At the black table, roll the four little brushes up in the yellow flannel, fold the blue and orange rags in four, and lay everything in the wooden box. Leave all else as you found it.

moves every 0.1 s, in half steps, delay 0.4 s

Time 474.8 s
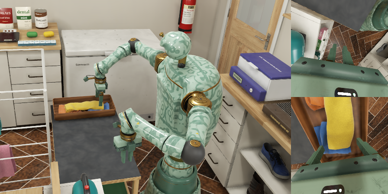C531 R451775688496600495473504596102e499701743 L498749525500600500590500543020e558699485

R503516500500506500500
R501514498501504498500
R500512500
R500510500
R500510500
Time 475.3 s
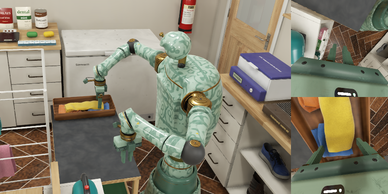C531 R451779688497600495480504598102e498703742 L498749525500600500590500543020e558699485

R500510500
R502508501
R502506501498500499500
R501506498
R501504498
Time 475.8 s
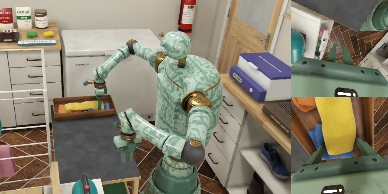C531 R451783688498600496482504598102e497704741 L498749525500600500590500543020e558699485

hold
hold
R500500503500500500497
R499500504
R499500504500500500497
